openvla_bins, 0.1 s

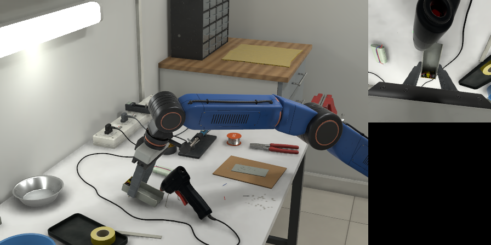R -137 191 1499, -33 81 49, -40 35 -84, 51. Camera 790, 0 -92 -38

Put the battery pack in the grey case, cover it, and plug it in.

124 119 135 129 127 131 92
